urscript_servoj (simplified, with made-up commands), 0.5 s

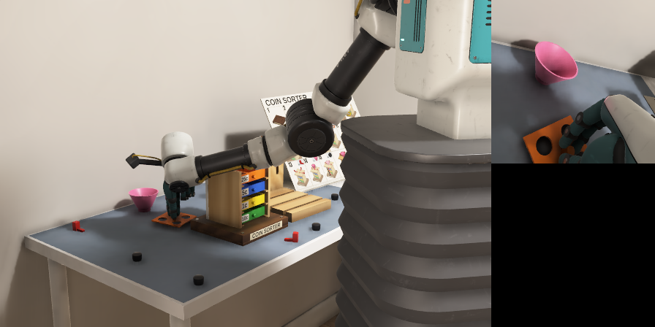R joints 20 25 51 -20 -70 91, 417 -581 28, -1 -8 -100, -5 -100 8, 4, tips 16 37 125, 24 55 125, 7 57 126, -10 41 61, -21 40 55. Torso joints 444. Base. Camera 465 873 516, -15 -96 -24, -99 16 -1
servoj([0.3447, 0.4348, 0.8917, -0.3438, -1.2170, 1.5953])
rq_move(245)
set_thumb([0.016, 0.037, 0.125])
set_index([0.024, 0.055, 0.125])
set_middle([0.007, 0.057, 0.126])
set_ring([-0.010, 0.041, 0.061])
set_little([-0.021, 0.040, 0.055])
set_torso([0.444])
set_base([0.000, 0.000, 0.0000])

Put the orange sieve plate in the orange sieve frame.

servoj([0.1845, 0.5041, 1.3809, -0.2524, -1.3756, 1.4202])
rq_move(255)
set_thumb([0.016, 0.043, 0.123])
set_index([0.024, 0.053, 0.124])
set_middle([0.006, 0.054, 0.124])
set_ring([-0.010, 0.040, 0.061])
